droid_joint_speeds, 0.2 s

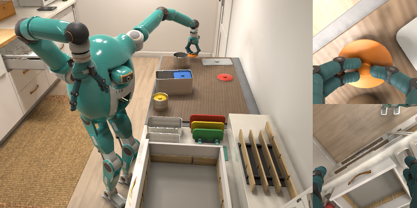R joints 2 146 9 81 -34 93 93, 385 -419 1239, 0 0 -100, 0 100 0, 126, tips 0 -75 146, 12 74 147, -12 74 147. L joints 80 117 -124 59 -41 63 -66, 136 799 921, 0 1 -100, 99 -10 0, 13, tips 0 16 129, 12 -13 131, -12 -15 131. Torso joints 473. Base. Camera 1060 -914 1731, -50 67 -55, 81 59 -3

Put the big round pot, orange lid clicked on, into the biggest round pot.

[-0.01, 0.00, 0.00, 0.00, 0.00, 0.00, 0.00, 0.00, 0.000, 0.000, 0.000, 0.000, 0.000, 0.000, 0.000, 0.000, 0.000, -0.38, 0.58, 1.21, 0.84, -0.80, 0.34, 0.74, 1.00, 0.000, 0.000, 0.000, 0.000, 0.000, 0.000, 0.000, 0.000, 0.000, 0.000, 0.000, 0.000, 0.00]
